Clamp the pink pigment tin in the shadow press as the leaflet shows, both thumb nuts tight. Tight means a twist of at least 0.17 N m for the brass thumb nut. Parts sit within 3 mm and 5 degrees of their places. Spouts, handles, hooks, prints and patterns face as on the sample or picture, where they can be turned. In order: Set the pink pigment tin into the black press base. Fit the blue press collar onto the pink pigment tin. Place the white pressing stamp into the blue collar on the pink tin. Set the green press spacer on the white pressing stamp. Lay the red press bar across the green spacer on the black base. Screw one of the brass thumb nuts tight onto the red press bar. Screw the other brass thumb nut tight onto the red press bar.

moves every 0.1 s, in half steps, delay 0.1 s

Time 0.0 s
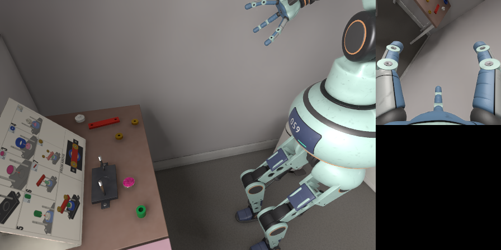C542 R569572469420560493466464587142t500418647i571541647m429541647e608462427

hold
R500506500
R503518501e497518499
R503532501e496534495
R504544500500500500500e494546496
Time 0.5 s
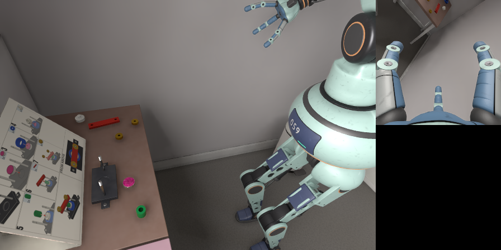C542 R569575469420560493465465587142t500418647i571541647m429541647e608464428

R502550499e495548504
R497550499e495546504
R496542500e496544500
R498538501e495540498
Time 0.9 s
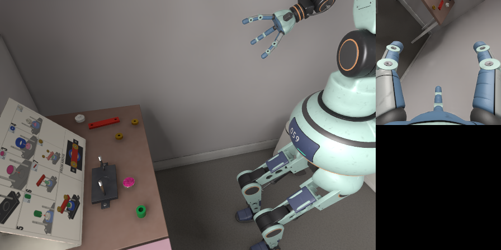C542 R570586469420560493465465587142t500418647i571541647m429541647e607474429

R500538500e497540499
R500540500e496540502
R499540498e496540502
R499540498e496540500
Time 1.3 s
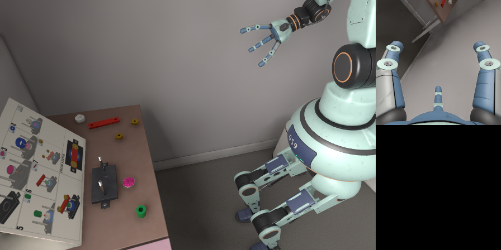C542 R569594469420560493465464587142t500418647i571541647m429541647e606483428

R500532500e495538493
R498518501e496526491
hold
R500500500
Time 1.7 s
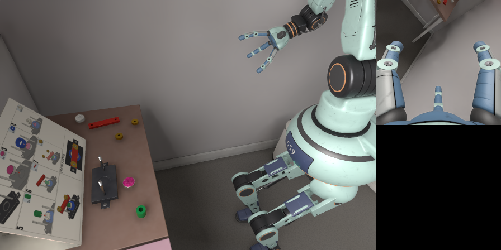C542 R569600469420560493465464587142t500418647i571541647m429541647e605490427

hold
hold
hold
B503500500
B511499500
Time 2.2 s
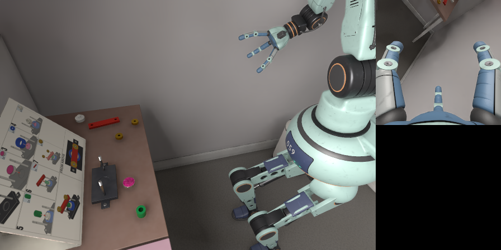C542 R569600469420560493465464587142t500418647i571541647m429541647e606490427

B523498500
B535496500
B544496500
B552495500
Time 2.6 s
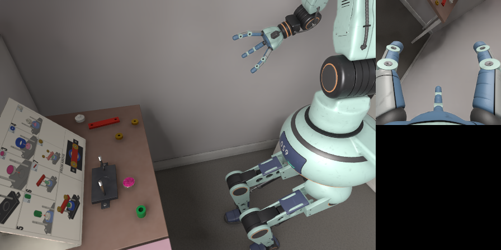C542 R561599468420560493465464587142t500418647i571541647m429541647e597490426

B559494500
B563494499
B566494499
B566494500
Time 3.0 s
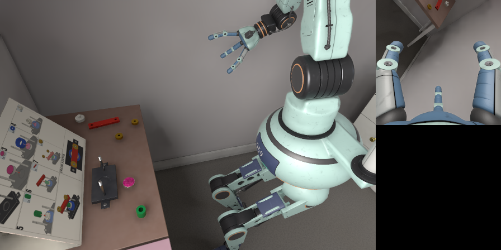C542 R536600465420560493466464587142t500418647i571541647m429541647e572490423

B563494500
B559494500
B554495500
B546496500
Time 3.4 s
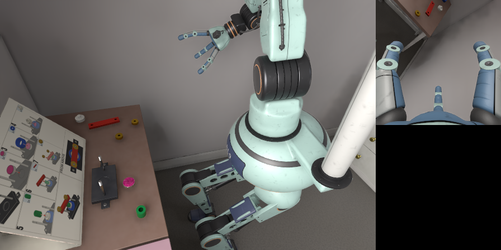C542 R508600461420560493466464587142t500418647i571541647m429541647e545490420

B536496500
B526497500
B515499500
hold
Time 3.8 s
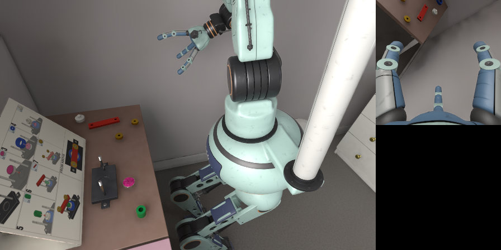C542 R491600459420560493465464587142t500418647i571541647m429541647e528490417

hold
hold
hold
hold
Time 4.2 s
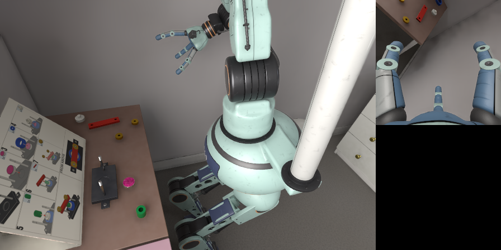C542 R491600459420560493466464587142t500418647i571541647m429541647e527490417

hold
hold
R498502490496494495500t500509500i492495500m508495500
R493506477492490490500t500512500i490494500m510494500
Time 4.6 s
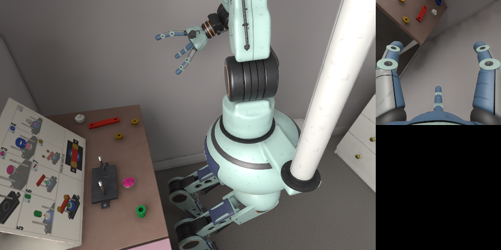C542 R491600458421561491464466587142t500420647i569540647m431540647e527490417

R489508463487484484500t500511500i491495500m510495500
R487512453485478478500t500508499i491495499m509495499
R481516438482470471500t500506500i491495500m509495500
R476518426481464464500t500505500i491495500m509494500
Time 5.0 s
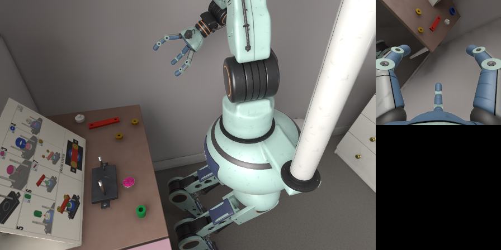C542 R489602450431569476449479584117t500433647i557533647m443533647e524490414

R474520416485462459500t500506500i490494500m510494500
R474522411492462458500t500507500i490494500m510494500
R476522408497462460500t500508500i490494500m510495500
R474522409501462461500t500508500i490494500m510494500
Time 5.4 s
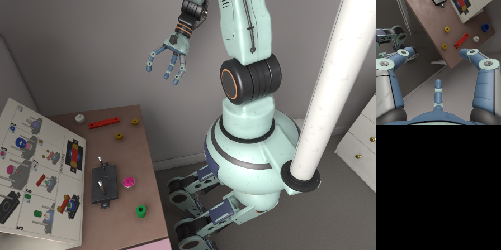C542 R484607430465581454426506567094t500440647i546526647m455526647e516489407

R473522407509462464500t500508500i490494500m510494500
R474522405513462469500t500508500i489494500m510494500
R476522404515462474500t500508500i489494500m511494500
R476524404520462479500t500511500i495497500m505497500
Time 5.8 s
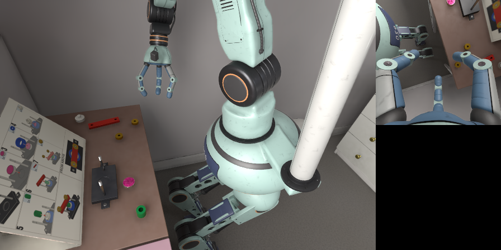C542 R480612411501590456414523545069t500451647i534519647m466519647e510489395

R476524404522462485500t500512500i495497500m505497500
R477522401522464491500t500512500
R480522402523464497500t500501499i496498499m504498499
R480524402522464502500t500504499i492496498m508496498
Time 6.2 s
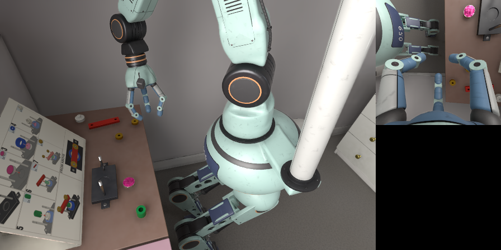C542 R475618390520595475406526524051t500464647i528516647m472516647e508488385

R480524402518464508500i498499499m502499499
R480524402516464513500t500507500i495497499m504497499
R482524404513464516500t500503501i503502501m497502501
R483526405508464520500t500501500i500499500m501500500
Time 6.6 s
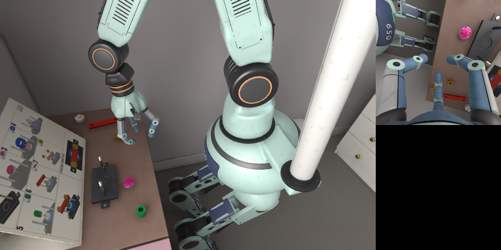C542 R470623370518598495402518500041t500468646i523513646m477513646e507489376

R483536410503464523500t500500501i504502501m497502501
R485546420498466522500
R489554442496476517500t500501500
R495558466497488510500
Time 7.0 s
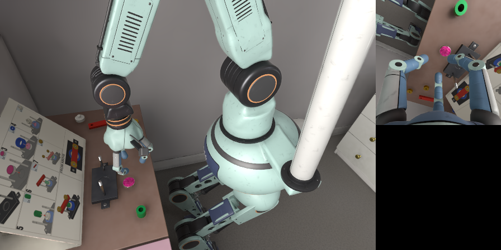C542 R466631352503600501403504475045t500469647i526515646m474515646e503492368

R498550486498494505500
R498536496m499500500
R500520500
hold
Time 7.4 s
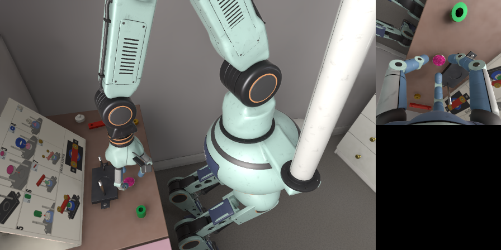C542 R465641349500600500404500471045t500469647i527515647m474515647e494497363

hold
hold
hold
R494512507
R489524511
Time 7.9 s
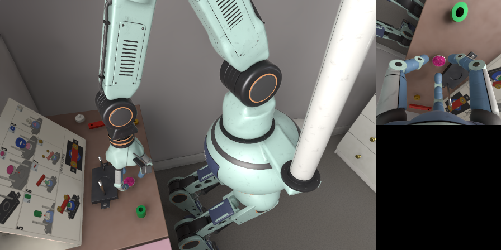C542 R465641349500600500404500471045t500469647i527515647m473515647e494498363

R489532509
R495536504
R498530501
R500520500
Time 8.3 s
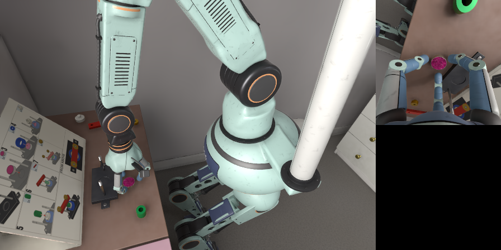C542 R464648351500600500404500471045t500469647i527515647m473515647e488502362

hold
hold
Rt500499500
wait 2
R500500500t500504500i496498500m504498500
R500498500
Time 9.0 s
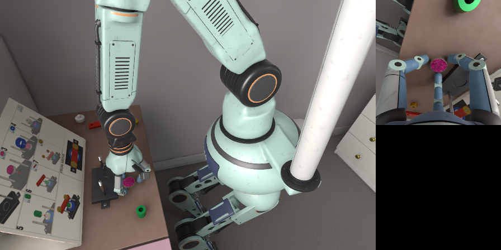C542 R463649351500600500404500471046t500469646i527515646m473515646e486504361

Rt500505500i496498500
Rt500505500i496498500m504498500
Rt500504500i496498500m504498500
R500498500t500505500i496498500
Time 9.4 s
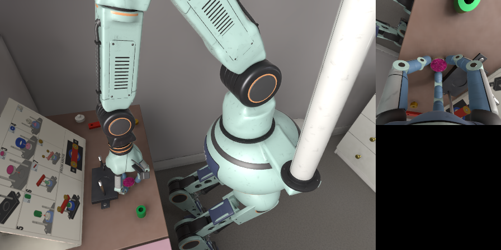C542 R463649351500600500404500471034t500475646i522513646m478513646e486504361

R500490500t500501500i499500500m501500500
R498482501500498500500t500503499i495497498m505497498
R491468499500488500500t500506497i491494496m509495496
R482456499500474500500t500507497
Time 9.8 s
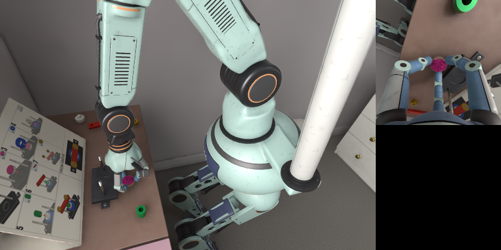C542 R463647351500600500405500470032t500477647i521512647m479512646e488502362

R473452498500450500500
R467454498500430500500
R462458498500422500500
R458458498500420500500
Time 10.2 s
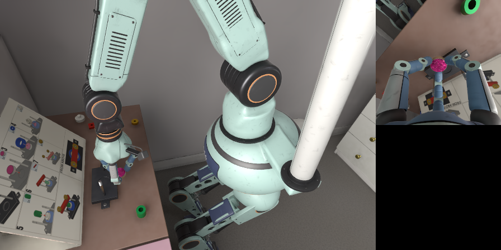C542 R457636350500600500425500434031t500477646i521512646m480512646e494497365

R456460498500420500500
R458464498500426500500
R465480499500452500500
R474494500500480500500
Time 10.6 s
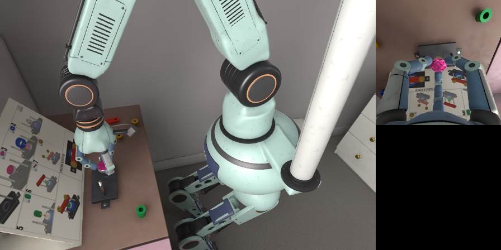C542 R448628350500600500471500404031t500477646i521511646m480512646e496496367

R487500499500494500500
hold
R500500500501500502500
hold
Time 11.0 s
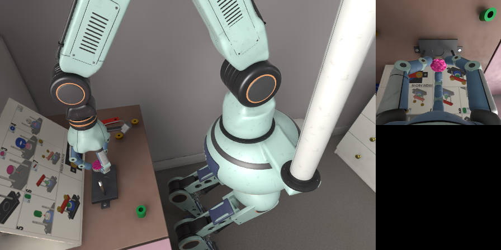C542 R446628350500600500476500403031t500477646i521511646m480512646e495496367

hold
hold
Ri491496496m507494497
hold
hold
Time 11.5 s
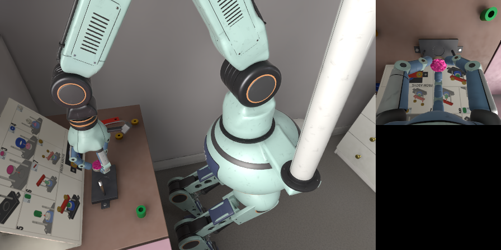C542 R446628350500600500475500403031t500477646i520512646m479512646e495496367

R500516500
R500534500
R500554500500498500500
R500566500i493495497m509496497
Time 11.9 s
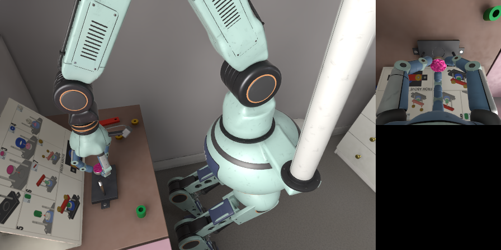C542 R445633350500600500476500403031t500477646i519512646m479511646e492498366

R500562500500498500500
R500542500
R500522500
hold
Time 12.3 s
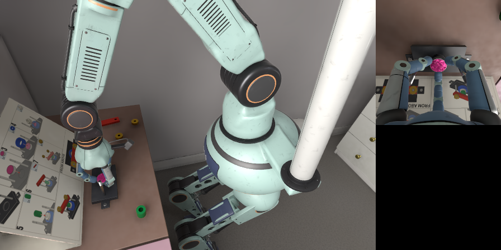C542 R446644350500600500477500403031t500477646i520512646m479512646e484505363

hold
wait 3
R501502502
R501508502
R500510500
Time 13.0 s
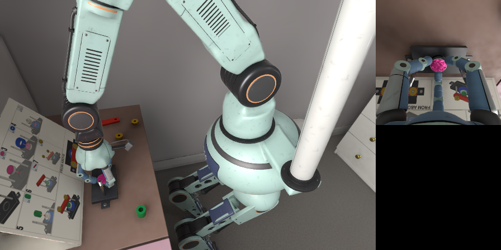C542 R445645350500600500477500403031t500477646i520512646m479512646e483505363

R500506500
hold
hold
hold
Rt500503499i496497499m504498499
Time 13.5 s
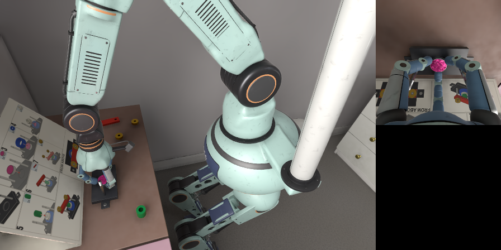C542 R446646350500600500477500403031t500477646i520512646m479512646e482506363

Rt500499500i499500500m501500500
Rt500498500i502501500m498501500
Rt500496500i503502500m496502500
Rt500490500i509505500m491505500
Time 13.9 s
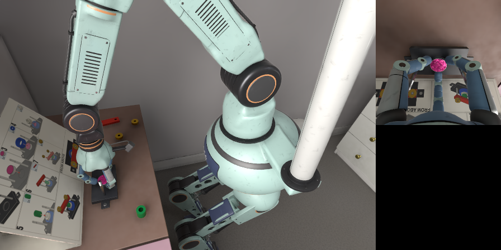C542 R446646350500600500477500403034t500475646i522513647m478513647e483506363

Rt500486500i512507500m487507500
Ri511506500m488507500
Rm491506500
hold
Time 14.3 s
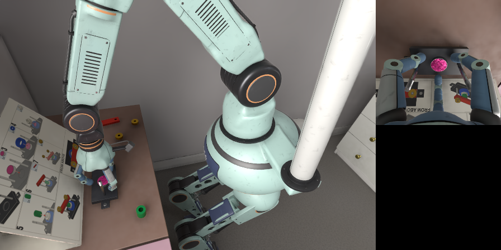C542 R446646350500600500477500403061t500462646i533519647m466519647e483506363

Rm500501500
Rm502499500
hold
R500492504
R499480513m501499500
R498474538
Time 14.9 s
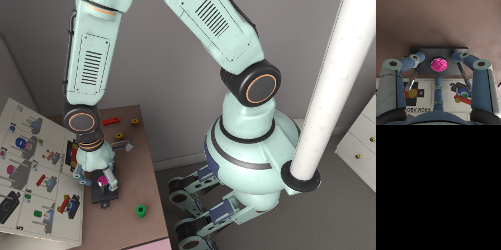C542 R445646350500600500477500403064t500461646i534520647m465521647e483506363

R494478569
R491486594500498500500
R489492606500496500500
R492496607500490500500
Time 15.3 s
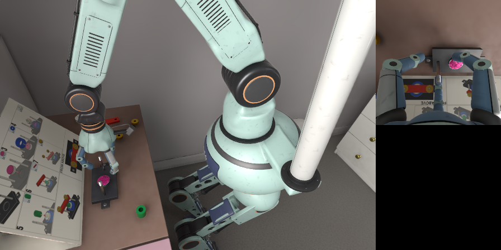C542 R444641364500600500477500403063t500461646i534520647m465520647e485502370

R491498610502482499500
R491498610502476499500
R492498611502472499500
R484498608501472502500
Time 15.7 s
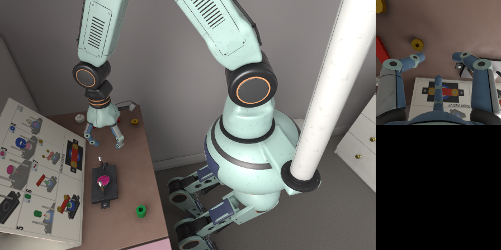C542 R443640387500600499489499401063t500461646i534520647m466520647e484502380

R471498603501472502500
R448496584503472501500
R421496554502472499500
R400496526502472499500
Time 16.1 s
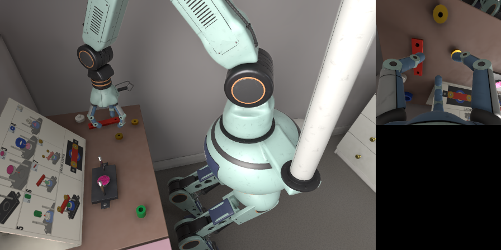C542 R436640409500600499510499401063t500461646i534520647m466520647e481505390

R394498505503472501500
R391498493501472502500
R390498491501472502500
R390498491501472502500
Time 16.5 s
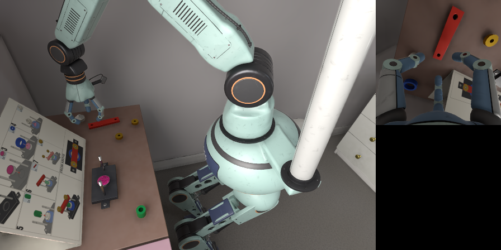C542 R414639412501600500531500405063t500461646i534520647m466520647e472515392

R390498491499474503500
R393500492499478503500
R397504492501482502500
R417510493501488502500
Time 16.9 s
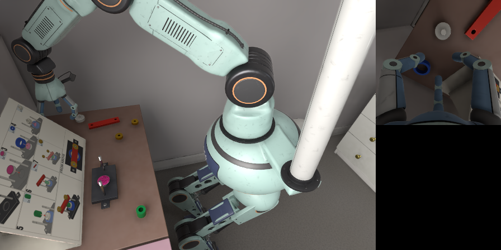C542 R387639410501600500550500413063t500461646i534520647m466520647e459536392

R446518494
R471516497
R489508500
R498502501
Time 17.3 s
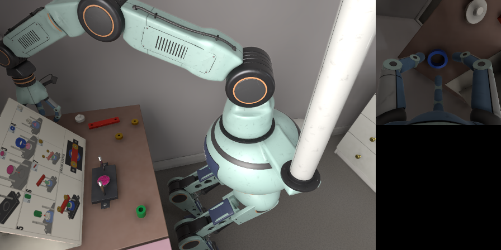C542 R377641409500600500553500415063t500461646i534520647m466520647e455545393

R500500500
hold
hold
R499510498
R498522496
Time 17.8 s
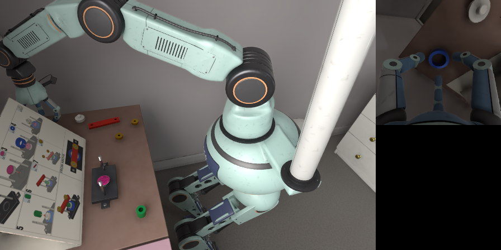C542 R377642409500600500553500415063t500461646i534520647m466520647e455545393

R498528496
R497526499
R500522500
R500516500
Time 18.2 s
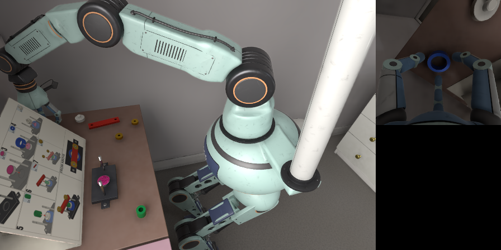C542 R377647409500600500553500415063t500461646i534520647m466520647e454548393

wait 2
R500500500
hold
Rt500505500i496498500m504497500
hold
